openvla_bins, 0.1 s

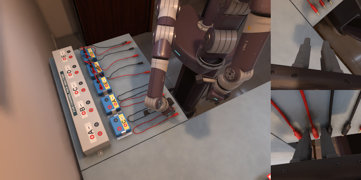R 190 99 949, 50 23 83, -46 -74 48, 22. L 298 46 771, -16 47 87, 42 -76 49, 25. Base. Camera 870, 0 -54 -84

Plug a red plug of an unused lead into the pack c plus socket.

128 128 129 128 128 128 60 128 128 128 128 128 128 68 128 128 128
